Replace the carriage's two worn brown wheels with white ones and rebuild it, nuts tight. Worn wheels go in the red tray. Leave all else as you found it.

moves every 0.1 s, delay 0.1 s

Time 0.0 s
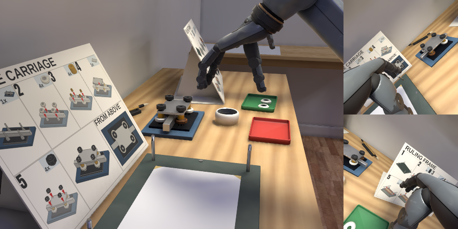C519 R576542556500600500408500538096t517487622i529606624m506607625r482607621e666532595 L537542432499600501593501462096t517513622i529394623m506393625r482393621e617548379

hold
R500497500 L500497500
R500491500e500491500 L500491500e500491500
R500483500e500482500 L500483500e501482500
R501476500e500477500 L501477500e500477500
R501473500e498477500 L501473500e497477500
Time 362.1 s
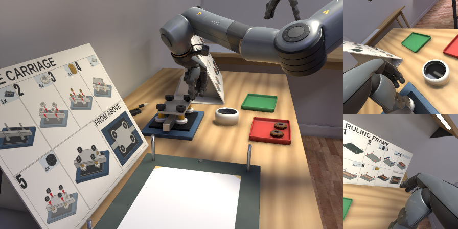C519 R608522591500600500427500568096t517487622i529606623m506607625r482607621e704513596 L522572516501600499452499412030t522476623i526429625m506431624r487458557e569524436

L479500514r500501505
R498501501 L475500499t492494500
R500502504 L476500480t494490499
L497499477t498496500r500500501
R502498498 L521499483t500499500r500500502
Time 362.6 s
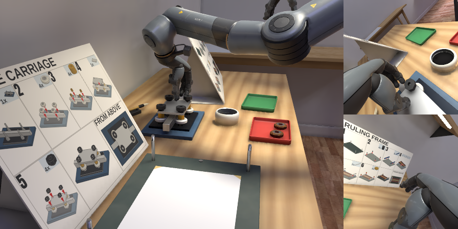C519 R607522592501600500427501568096t517487622i529606623m506607625r482607621e705513596 L511572515501600499452500413031t516477624i526429625m506429624r487459563e566520442

R500498496 L530500480t502501500
L526500479i499506499
R498499498 L520502503m500506499
L513501529i500501500m500508499
R499501501 L498500528i500499500
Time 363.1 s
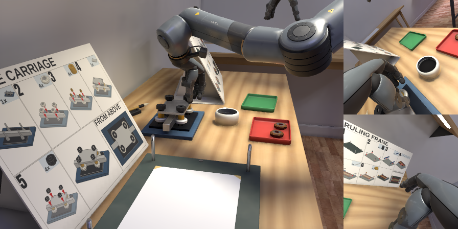C519 R607521590500600500427500568096t517487622i529606623m506607625r482607621e704513596 L523572511500600500452500412031t517477623i526430625m506428624r487459565e571525432

R502501503 L484501514m500501500r500500501
R502500501 L481500512m500499500
L481499515t493498500
R498501502 L476500499t492492499
R500502504 L476500479t495490499
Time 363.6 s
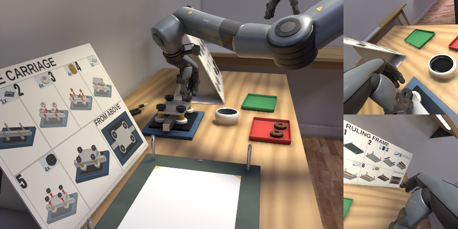C519 R608521590500600500426500568096t517487622i529606623m506607625r482607621e704513596 L517572518500600499452499412038t519484624i526429625m506430624r487459566e567522441

L497499476t499496499
R501498497 L521499483t502500500
L530501480i500504499
R500499497 L526500479i499507499
R499500498 L521502503
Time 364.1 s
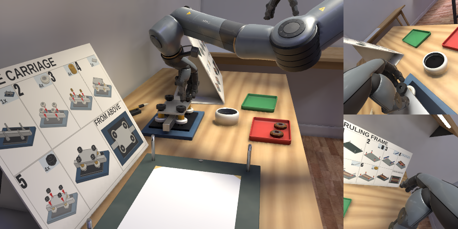C519 R608522592500600500427500568096t517487622i529606623m506607625r482607621e705513596 L519572509500600500451500413035t516476623i526428624m506422626r487459566e571524429

R498500499 L513501529i500501500m500508498
L498500528
R501501503 L484500514i500499500m500501500
L481500512m500499500r500500501
L481500515t493498500m500499501
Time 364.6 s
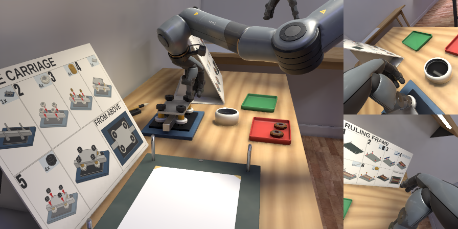C519 R608522591500600500427500568096t517487622i529606623m506607625r482607621e704513596 L520572516500600498452499412035t523482624i526430624m506430624r487459566e568524438

R499501502 L476500499t493492499
L476500479t495490498
L497499477t499496500
L521499483t501500500
R501498496 L529501480t502502501
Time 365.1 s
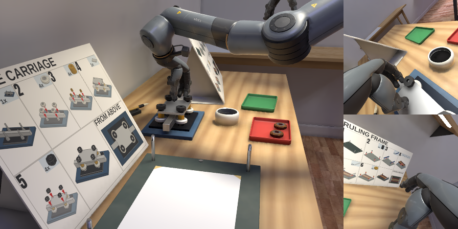C519 R608522592501600500427501568096t517487622i529606623m506607625r482607621e705513596 L512572514500600500451500413031t514476623i526426625m506429625r487459567e566521440

R500499497 L526501479i499506500
R498500498 L521502502t501501500m500506498
L513501528i500501500m500508498
R499500501 L498500528i500499500m500503499
R501501503 L485500514i500499500m500501500
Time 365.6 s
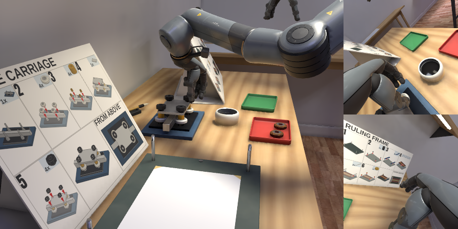C519 R607522590500600500427500568096t517487622i529606623m506607625r482607621e704513596 L523572513500600500452500412031t517477624i526430625m506429624r487459567e571525432

L481499513m500499500
L481500515t494497499
R499501501 L477500499t494491499
R501501503 L477500479t496490499
L497499476t500496500
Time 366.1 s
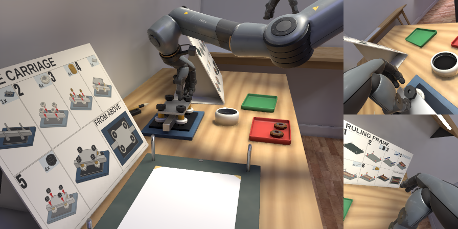C519 R607522591500600500427500568096t517487622i529606623m506607625r482607621e705513596 L514572518501600499452500412034t516480624i526429625m506429624r487459567e567522443

R501498498 L520499483t501500500
L529500480
R499499498 L526501479i499507499e513505466
L521502502t501501500i500503499
R499500498 L513501529m500508499
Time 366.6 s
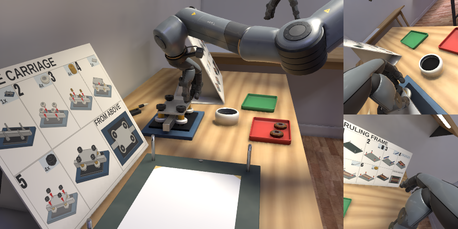C519 R608522591500600500427500568096t517487622i529606623m506607625r482607621e704513596 L522572508500600499452499413033t516477623i526430625m506425625r487459567e571524429

R499501500 L498501528i500499500m500503499
R501501503 L484500514
L481499512m500499500
L481500515t493498500
L476500499t492492499
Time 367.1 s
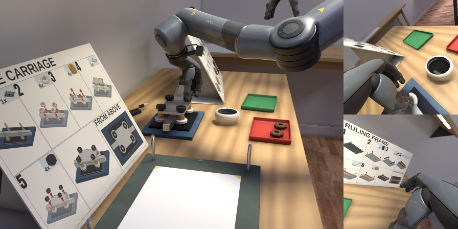C519 R608521591500600500426500568096t517487622i529606623m506607625r482607621e704513596 L519572517500600499452499412038t523484624i526429624m506430624r487459567e568523438

R500502504 L476500479t495490499
L497499476t499496499
R501498498 L521499483t501500500
R500498496 L529500480t502501500
L525500477i499506499
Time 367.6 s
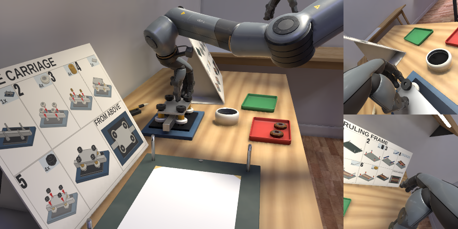C519 R608522592500600500427501568096t517487622i529606623m506607625r482607621e705513596 L515572513500600500451500413033t515476623i526424625m506429624r487459567e568522436

R499500498 L517502491m500506499
L506501510i500501500m500508498
L493501518m500506498
R500500502 L484501516i500499500m500502499
R501500502 L488501510m500501500
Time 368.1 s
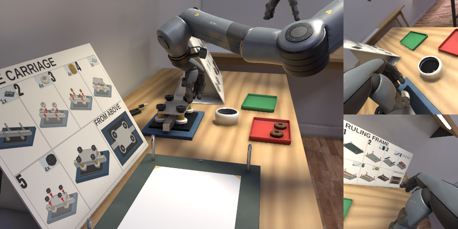C519 R607522591500600500427500568096t517487622i529606623m506607625r482607621e704513596 L521572511500600500452500412030t517477623i526430624m506430624r487459567e570524432

hold
Lm500499500
Lm500499500
L500500499
L497499495
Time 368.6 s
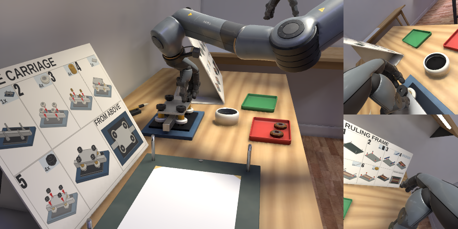C519 R608522591500600500427500568096t517487622i529606623m506607625r482607621e705513596 L518573513500600500452500413031t516477623i526429624m506430624r487459567e569523436

L497499489
L507499483
L517500481m500502500
L520501503m500507499
L514500528m500508498
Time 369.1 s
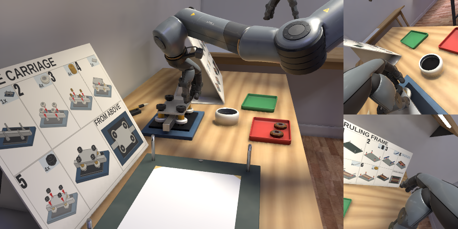C519 R608522592500600500427501568096t517487622i529606623m506607625r482607621e705513596 L520572509500600500451500413034t516477623i526429624m506423626r487459567e571524430

L498500527m500503499
L483501513
L480500512m500499500
L480499515t493498500m500499501
R499501501 L476500499t493492499
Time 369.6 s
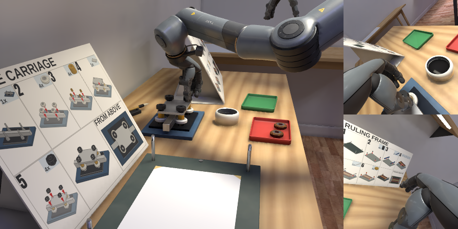C519 R608522591500600500427500568096t517487622i529606623m506607625r482607621e704513596 L519572517500600499452499412038t522484624i526429624m506430624r487459567e568524438

L477500479t496491499
L497499476t500497500
L520499483
R501498497 L529500480t502501500i500504500e513507464
R500499498 L526500477i499507500
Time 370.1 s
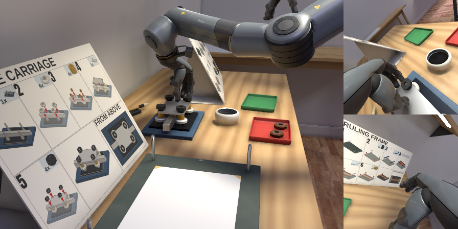C519 R608522592500600500427500568096t517487622i529606623m506607625r482607621e705513596 L516572512500600500451500413033t516476624i526425625m506428625r487459567e569523433

R499499498 L517501491m500506498
L506501509i500501500m500509498
L493501518m500506498
L484501516i500499500
R501501502 L488500510m500501499
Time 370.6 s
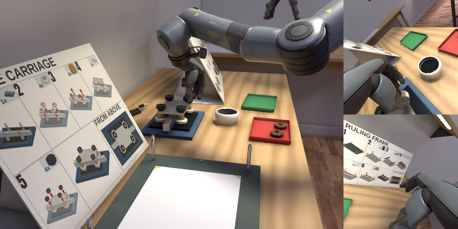C519 R607522591500600500427500568096t517487622i529606623m506607625r482607621e704513596 L521572511500600500452500413031t517477623i526430625m506430625r487459567e570524431

L496500503m500501500
Lm500499501
hold
L500500500500496500500m500499500
L500500501500479500500
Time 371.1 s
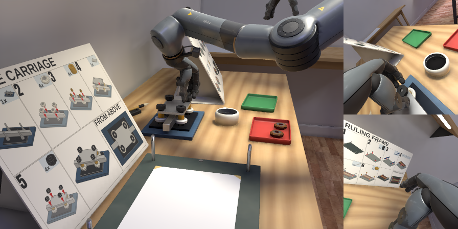C519 R608522591500600500427500568096t517487622i529606623m506607625r482607621e705513596 L518572513500600499452500412031t517477623i526430625m506430625r487459567e569523435

L500499500500462501500
L501499499500454501500
L502499500501452501500
L502499501501452501500e526520485
L502500502500452501500
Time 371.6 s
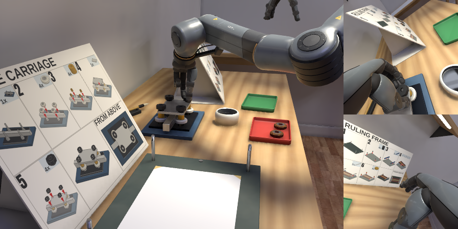C519 R608522591500600500427500568096t517487622i529606623m506607625r482607621e705513596 L517572513501600499516499401031t517477623i526429625m506429624r487459567e577529423

L501500502500451501500
L501500502500451501500
L502500502500452501500
L501499502500452502500
L500499502499451502500
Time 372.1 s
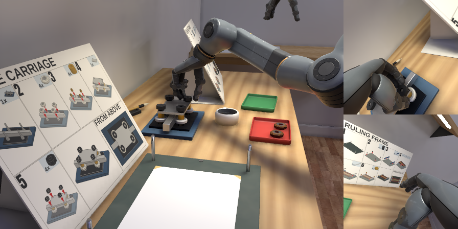C519 R608522591500600500427500568096t517487622i529606623m506607625r482607621e705513596 L518572513501600501592499461031t517477623i526429625m506429624r487459567e591543432

L501499502499454501500
L501500502499471501500
L501500501
hold
hold
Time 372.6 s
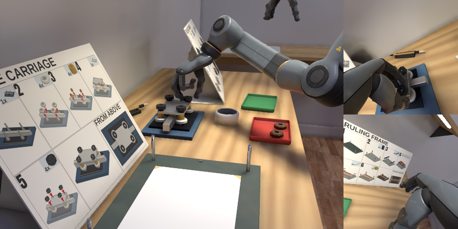C519 R608522591500600500427500568096t517487622i529606623m506607625r482607621e705513596 L518572514500600501599500514031t517477623i526429625m506429624r487459567e593546444

Lt500498500i500503500m500502500
L499500500t500496500i499506500m500504500
L498500499t500496500m500504500
L498500499500502500500t500496500i500500499m500505500
L499500499500504500500t500496500m500505500
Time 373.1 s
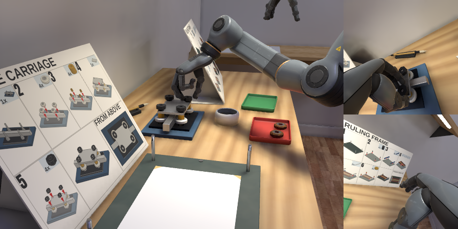C519 R608522591500600500427500568096t517487622i529606623m506607625r482607621e705513596 L517572514500600500599500513024t517474623i525433625m506433624r487459567e592546444

L500501499500510500500t500501500i500502500m500499500
L501503500500517499500t501490497i499508499m500503498r500500498
L501505500500529499500t502480494i499513497m500508496r500500497
L501506499500541499500t502475491i499515495m500512495
L501506498501545499500i499514496r500500497
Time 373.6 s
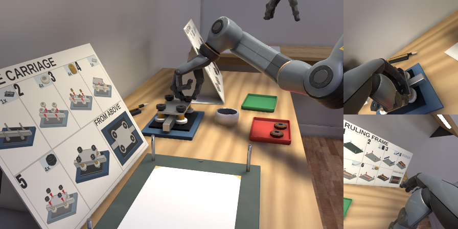C519 R608522591500600500427500568096t517487622i529606623m506607625r482607621e705513596 L517573514500600500599500485020t517471623i525435625m506435623r487459565e592545437

L500506498501546499500r500500497
L500506498500546499500i499514496
L499507497499546498500r500500497
L499507497499546498500
L499507497500545498500
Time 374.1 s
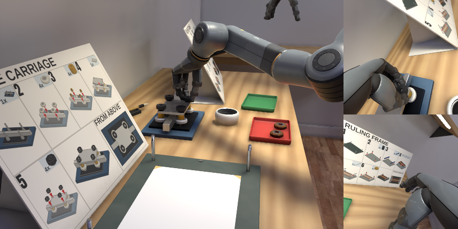C519 R608522591500600500427500568096t517487622i529606623m506607625r482607621e705513596 L517573514500600499544500410018t517470623i525435625m506435623r487459561e580531421

L498507497500545498500r500499497
L498506497499546499500
L498506497499546499500
L498506497499544499500
L498506498499533499500r500499499
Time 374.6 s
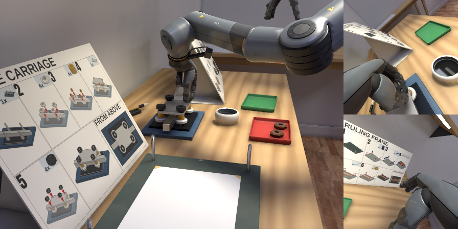C519 R608522591500600500427500568096t517487622i529606623m506607625r482607621e705513596 L517573514499600500460500408018t517470622i525435625m506435623r487458557e568521434

L498506497499520499500
R498500499 L498506497499514499500
R498500500 L498506498498513500500
L499506498498513500500
L498506497499513500500
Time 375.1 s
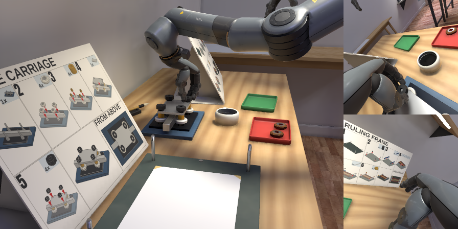C519 R608522591500600500427500568096t517487622i529606623m506607625r482607621e705513596 L517573514499600500430500429018t517470622i525435625m506435623r486457556e564518443

L498507497499513499500
L498506497498512500500
L498506497498508500500
hold
hold
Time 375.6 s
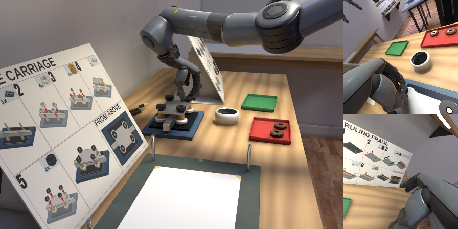C519 R608522591500600500427500568096t517487622i529606623m506607625r482607621e705513596 L517573514500600501417500444018t517470622i525434625m506435623r486457556e563516449

L500499499499499500500t501483495i499512497m500508498
L501498499t500494498i500504499m500503499
Lt501500500i500499500m500500499
R501499499 Lt500501500i500499500m500499500
L501499499t500501500i500498500m500499500
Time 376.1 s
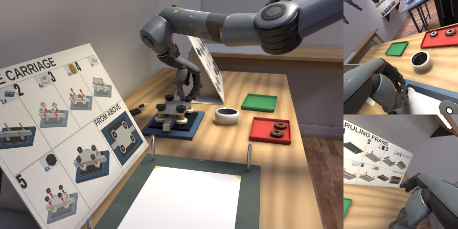C519 R607522591500600500427500568096t517487622i529606623m506607625r482607621e705513596 L517573514500600500418500443021t517471623i525433625m506434624r486457556e563516448

L501499499499497500500t500502500i500498500m500498500
L500501499499480500500t500502500i500497500m500497500
L500502499500463501500
L501501499501456501500t500502500m500499500r500501502
L501499499501454501500t500502500r500501505
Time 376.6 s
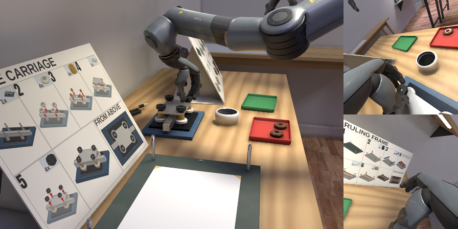C519 R607522591500600500427500568096t517487622i529606623m506607625r482607621e705513596 L517573513500600499438499422027t517474623i526430625m506430624r486457556e566519439

L502500500501453500500t500502500r500502506
L502500501501453500500r500501505
L501500501500453501500m500501500
L501500501500453501500
L502500502501454501500r500500501e524525499
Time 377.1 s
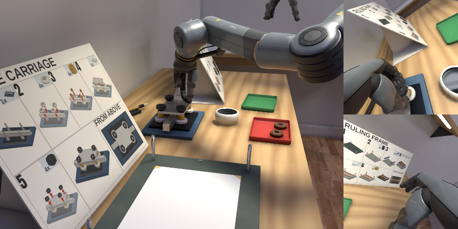C519 R608522591500600500427500568096t517487622i529606623m506607625r482607621e705513596 L518573513501600499521498402030t517476623i526429625m506430624r487459563e576526421

L501500502501457501500
L501500501500472501500
L501500501500490501500
hold
hold
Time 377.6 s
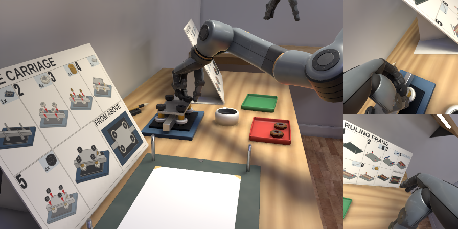C519 R608522591500600500427500568096t517487622i529606623m506607625r482607621e705513596 L518573513501600500572500431030t517476623i526429625m506430624r487459564e585536422

Lt500499501i500504500m500502501r500501503
L499500500t500497501i499507500m500504501
L498500501m500505500r500500502
Lt500495500i500501499m500500499
Lt500495500i500499499
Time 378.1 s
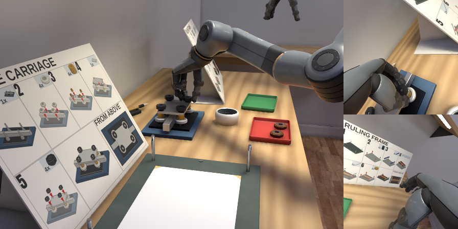C519 R608522591500600500427500568096t517487622i529606623m506607625r482607621e705513596 L517573514501600500572500431024t517474624i525434625m506434625r487460567e585536422

Lt501491497i499508498m500505498r500500499
L500502499t502482494i499514497m500511497r500500497
L499505500t503475490i498519495m500515495
L500506500500501500500m500512496r500500497
L500507499t503474491i499516495r500500497
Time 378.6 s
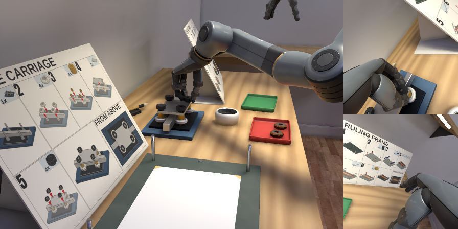C519 R608522591500600500427500568096t517487622i529606623m506607625r482607621e705513596 L517573514500600500572500430019t516472623i525436625m506436623r487460564e585536422

Lt504474491i499515495r500500497
L500507499499501499500r500500497
hold
L500507499499502499500r500499497
L500507499499505499500
